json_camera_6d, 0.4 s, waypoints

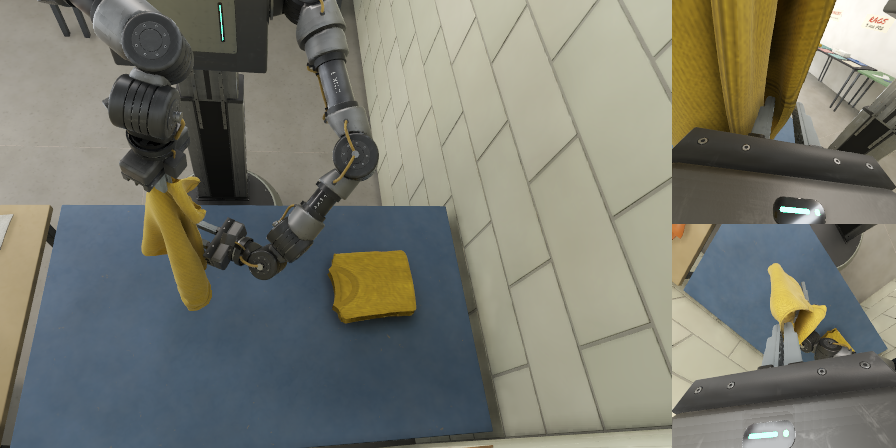R -302 -72 793, -23 41 89, 43 -77 46, 3. L -346 13 1081, -92 -35 19, 40 -79 47, 26. Base. Camera 2075, 15 -45 -88
{"right": {"position": [-0.302, -0.072, 0.793], "rotation": [-0.874, -0.486, -0.001, 0.430, -0.774, 0.465], "gripper": 0.003}, "left": {"position": [-0.346, 0.013, 1.081], "rotation": [0.016, -0.503, -0.864, 0.399, -0.789, 0.467], "gripper": 0.026}, "base": [0.000, 0.000, 0.000]}

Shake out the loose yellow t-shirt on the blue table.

{"right": {"position": [-0.302, -0.072, 0.793], "rotation": [-0.874, -0.485, -0.001, 0.429, -0.775, 0.465], "gripper": 0.006}, "left": {"position": [-0.346, 0.013, 1.081], "rotation": [0.016, -0.502, -0.865, 0.400, -0.789, 0.466], "gripper": 0.017}, "base": [0.000, 0.000, 0.000]}
